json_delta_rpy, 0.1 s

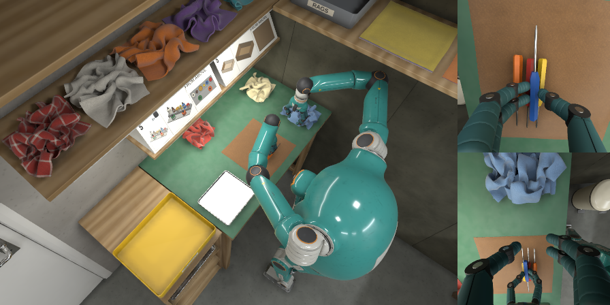R 392 -356 143, 0 1 -100, -100 -1 0, 39, tips 0 -29 145, 12 28 147, -12 28 147. L 426 -181 35, 0 0 -100, 100 0 0, 11, tips 0 15 145, 12 -13 146, -12 -13 146. Base. Camera 65 607 1422, 31 -41 -86, -78 -62 1

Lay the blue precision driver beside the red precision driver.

{"right": {"grip": 0.32}, "left": {"grip": 0.00, "thumb": {"thumb_x": 0.0, "thumb_y": 2.8, "thumb_z": 1.4}, "index": {"index_x": 0.0, "index_y": -1.9, "index_z": 0.9}, "middle": {"middle_x": 0.0, "middle_y": -2.0, "middle_z": 1.0}}}
